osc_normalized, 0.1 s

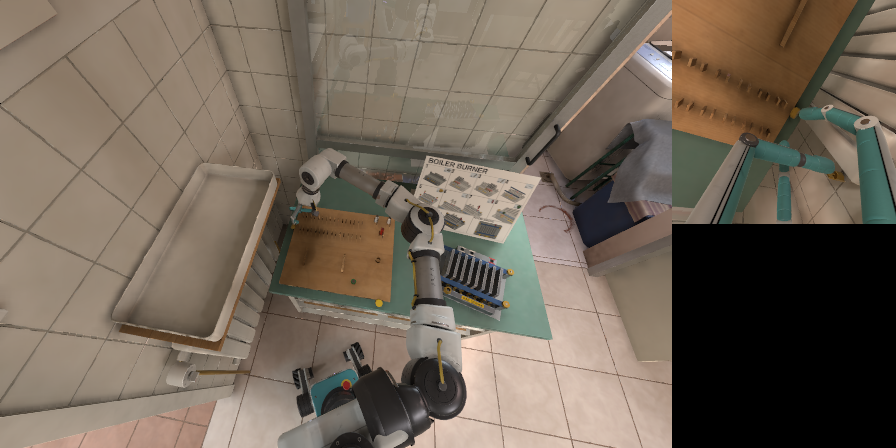R 715 -101 113, 12 22 -97, 51 82 25, 61, tips 0 53 154, 25 14 200, -25 15 200. Base. Camera 161 -32 992, 47 -18 -87, -36 -93 0

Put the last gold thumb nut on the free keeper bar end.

[0.026, 0.037, -0.108, 0.001, -0.005, 0.007, 0.30, 0.000, 0.000, 0.000, 0.000, 0.000, 0.000, 0.000, 0.000, 0.000, 0.000, 0.000, 0.000]
